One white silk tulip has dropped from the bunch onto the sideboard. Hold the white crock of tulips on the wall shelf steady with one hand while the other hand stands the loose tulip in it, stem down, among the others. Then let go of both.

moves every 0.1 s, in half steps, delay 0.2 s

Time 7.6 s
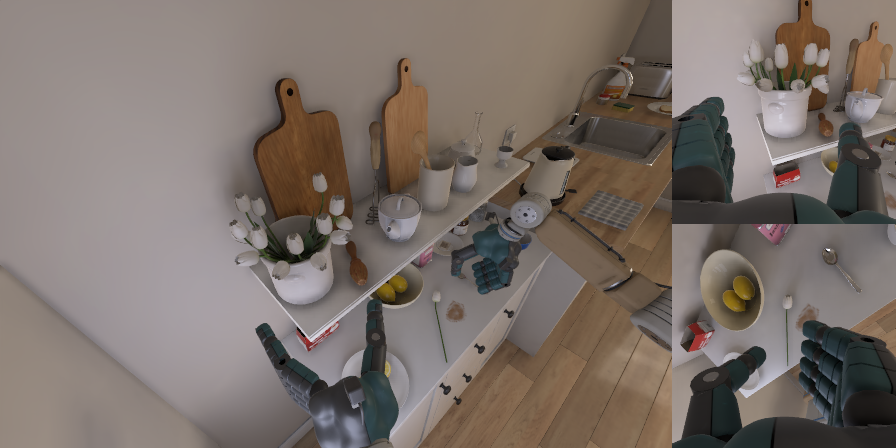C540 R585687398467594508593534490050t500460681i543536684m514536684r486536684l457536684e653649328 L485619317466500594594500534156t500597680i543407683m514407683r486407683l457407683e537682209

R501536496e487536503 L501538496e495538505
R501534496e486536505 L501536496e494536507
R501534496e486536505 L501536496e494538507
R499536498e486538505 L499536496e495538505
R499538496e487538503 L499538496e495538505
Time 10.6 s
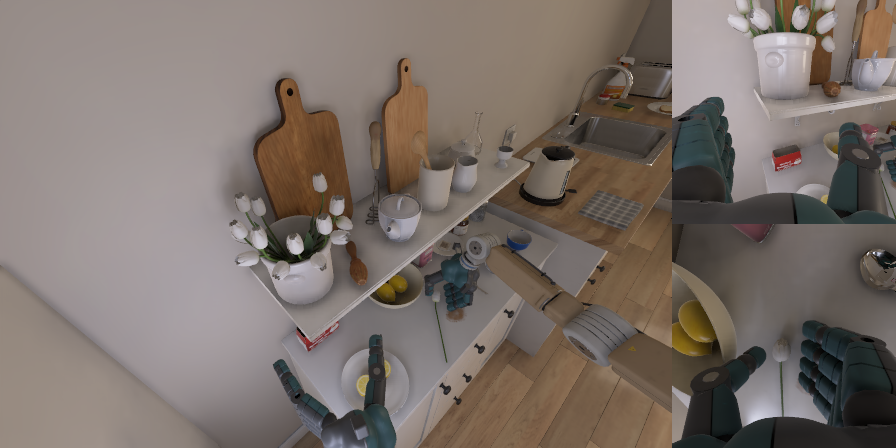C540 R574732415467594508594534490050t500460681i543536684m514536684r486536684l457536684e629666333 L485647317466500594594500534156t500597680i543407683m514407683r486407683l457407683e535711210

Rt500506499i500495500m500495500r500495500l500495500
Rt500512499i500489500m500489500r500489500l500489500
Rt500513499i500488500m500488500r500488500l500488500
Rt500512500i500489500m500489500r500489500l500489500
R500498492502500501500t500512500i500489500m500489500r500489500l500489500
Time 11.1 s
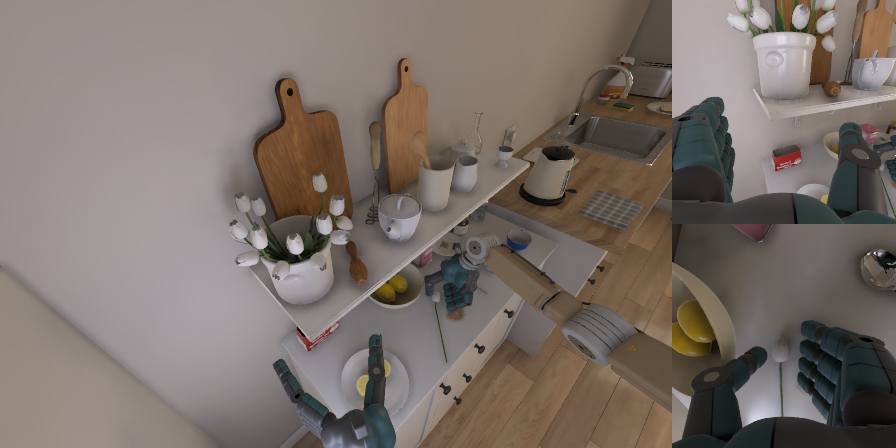C540 R574732415467594507594534490042t500463680i543531683m514531683r486531683l457531683e629665334 L485647317466500594594500534156t500597680i543407683m514407683r486407683l457407683e535711210

Rt500510500i500496500m500496500r500496500l500496500
R502494492t500499500i500496500m500496500r500496500l500496500
Rt500501499i500501500m500501500r500501500l500501500
Rt500504498i500499499m500498499r500499499l500499499
Rt500509497i500498499m500498499r500498499l500498499
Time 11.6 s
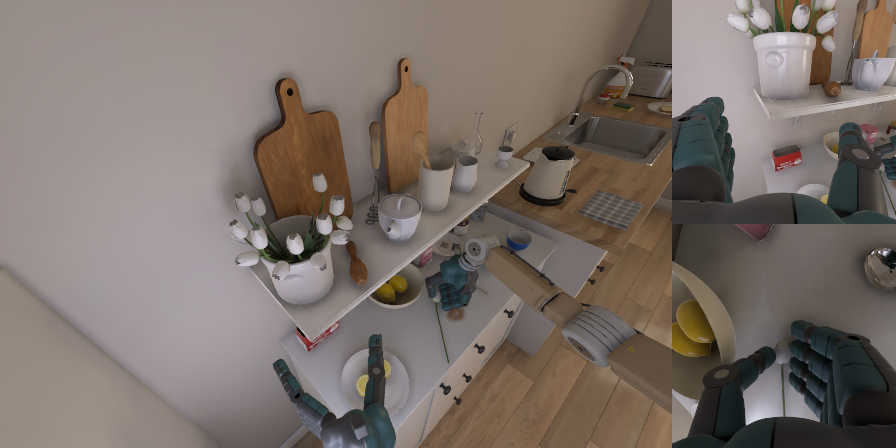C540 R573733415467594508594534491019t500475681i543520684m514520684r486520684l457520684e629666333 L485647317466500594594500534156t500597680i543407683m514407683r486407683l457407683e535711210

R502488494i500497499r500497499l500497499
R502476494m500497499
R502460492t500507498i500497499m500496499r500497499l500497499
R508450486
R515448475
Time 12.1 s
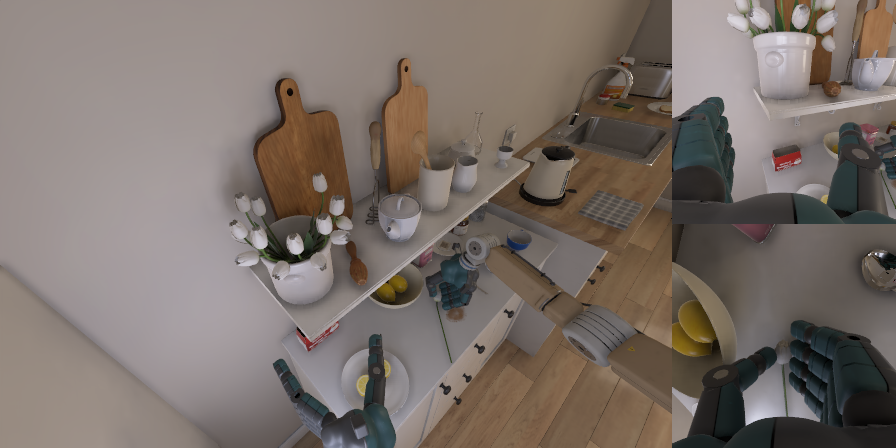C540 R573731415467594508594534490017t500476680i543519683m514519683r486519683l457519683e630666333 L485647317466500594594500534156t500597680i543407683m514407683r486407683l457407683e535711210

R525452461r500497499
R527460451
R529468452
R523474461
R515482473
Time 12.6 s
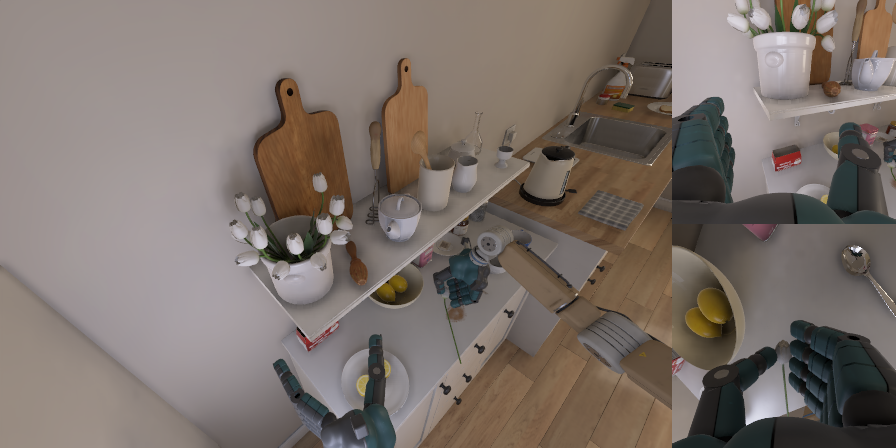C540 R578720408467594509594534491017t500477679i543519683m514519683r486519683l457519683e641673332 L485647317467500594594500533156t500597680i543407683m514407683r486407683l457407683e535711210

R508488484
hold
R502496494
hold
hold
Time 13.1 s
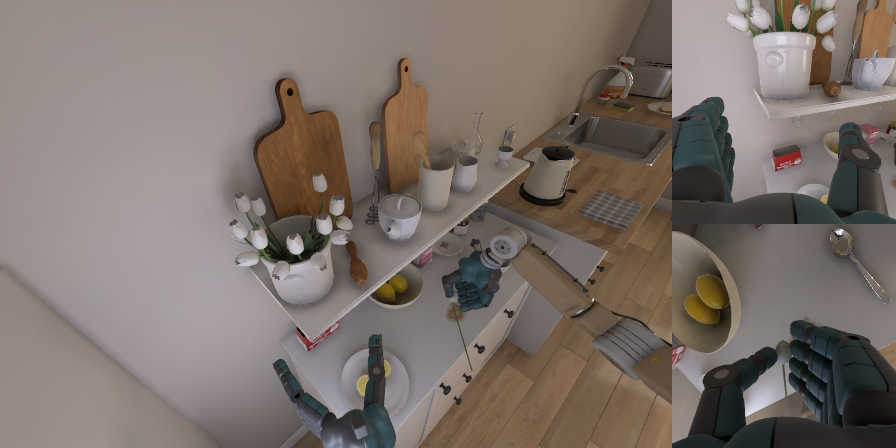C540 R582716402467594509594534490016t500477679i543519683m514519683r486519683l457519683e648676330 L485647317467500594594500533156t500597680i543407683m514407683r486407683l457407683e535711210

R501490498 L501492496
R501478498e487478503 L499480496e497482503
R499462498e487462501 L499464496e498464501
R499448496i500497499m500496499r500496499l500497499e487452501 L501450496e495452505
R502444494e487450503 L501446496e492452508
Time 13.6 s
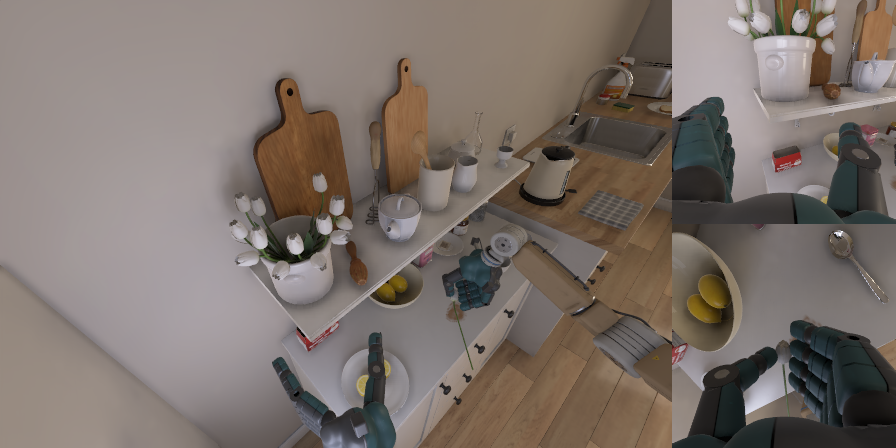C540 R582713402467594508594534491016t500477679i543519683m514519683r486519683l457519683e648675330 L485644317466500594594500534156t500597680i543407683m514407683r486407683l457407683e535710211

R501450496e487452503 L499450496e492454506
R501456498e487454501 L499458498e497456503
R499458498e487456501 L499460498e499458502
R499460496e487456501 L501460496e499458502
R501468496e488460499 L501470496e507462498
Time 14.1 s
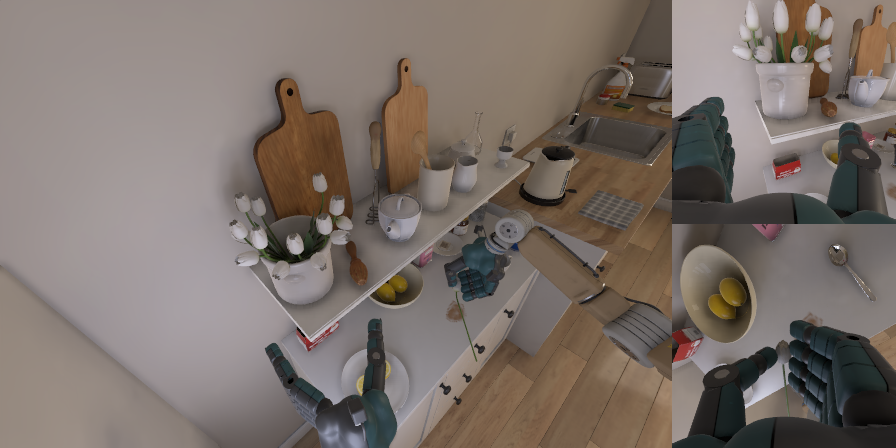C540 R582701402467594508594534491015t500477679i543518683m514518683r486518683l457518683e648663330 L485632317466500594594500534156t500597680i543407683m514407683r486407683l457407683e534698211

L499486496e507478498
Le499494502
hold
hold
R499492496
